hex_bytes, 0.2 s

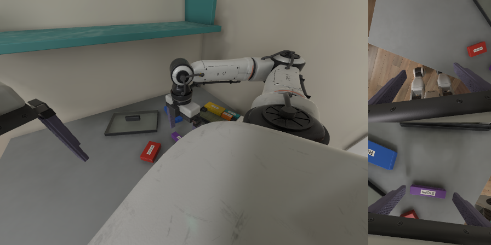R -5 399 362, 1 100 0, 67 -1 -74, 128. L -249 233 90, 0 100 0, 47 0 88, 128. Base. Head -62 43. Camera 457, 0 68 73, 100 0 0

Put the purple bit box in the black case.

7AF7D981C8007F47FE000800800800800800800000800800800800800
